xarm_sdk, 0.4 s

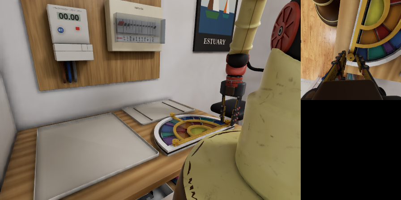R 210 -513 56, -1 0 -100, 100 -9 -1, 34. Base. Camera 92 251 361, 57 -76 -30, -80 -60 0
arm.set_servo_cartesian([209.8, -513.2, 56.0, -179.6, -0.1, 84.7])
arm.set_gripper_position(219)
base.move(0.0, 0.0, 0.0)

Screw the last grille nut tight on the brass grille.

arm.set_servo_cartesian([209.8, -514.3, 56.3, -179.6, 0.3, 84.7])
arm.set_gripper_position(103)
base.move(0.1, 0.1, 0.0)
